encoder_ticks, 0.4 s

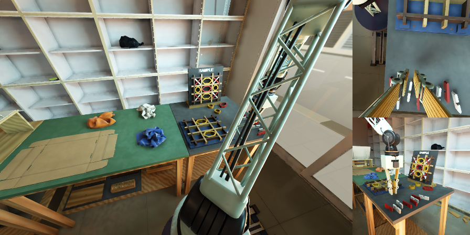R joints 87 35 104 2 42 -140, 73 -744 82, 2 2 -100, 79 -62 0, 18. Torso joints 28. Base. Camera 37 145 651, 52 -60 -61, -75 -66 0
3040,2444,3232,2066,2528,451,18,28,0,0,2048

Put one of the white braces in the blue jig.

3073,2493,3147,2055,2550,437,18,28,0,0,2048
